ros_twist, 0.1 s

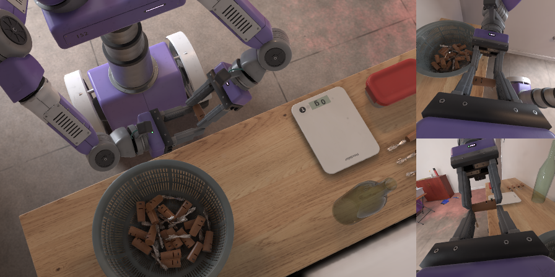R 525 45 194, 0 99 -17, 100 0 2, 49. L 524 57 226, 4 -78 -62, -100 -2 -4, 50. Camera 893 -97 1168, -30 15 -94, 41 91 1

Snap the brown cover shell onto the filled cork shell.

right_twist: {linear: {x: 0.000, y: 0.004, z: -0.001}, angular: {x: 0.00, y: 0.00, z: 0.00}}
right_gripper: {position: 0.040}
left_twist: {linear: {x: 0.000, y: 0.000, z: 0.000}, angular: {x: 0.00, y: 0.00, z: 0.00}}
left_gripper: {position: 0.040}
